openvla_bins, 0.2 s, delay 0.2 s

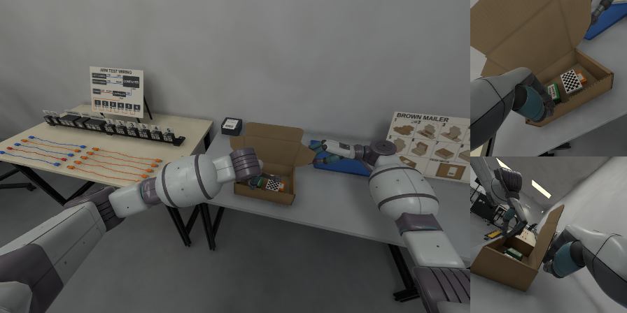R 331 17 760, -62 41 67, -71 -66 -25, 0, tips 21 50 153, 30 65 154, 6 63 153. L 77 118 716, 0 75 66, -24 64 -73, 0, tips 21 -49 153, 30 -63 155, 6 -63 153. Base. Camera 655, 0 -75 -66

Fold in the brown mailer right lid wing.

111 133 122 133 131 143 0 128 128 128 128 128 128 128 128 128 128 128 128 128 128 128 0 128 128 128 128 128 128 128 128 128 128 128 128
